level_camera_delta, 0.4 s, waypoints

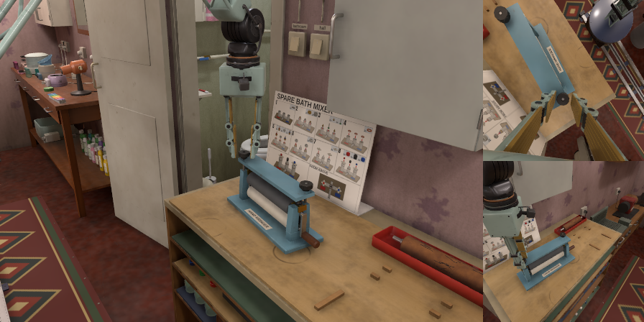R 5 404 1065, 0 100 0, -99 0 12, 42. Base. Camera 591, 0 38 92, 100 0 0

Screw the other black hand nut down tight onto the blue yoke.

R501501501500438500500 B500500500
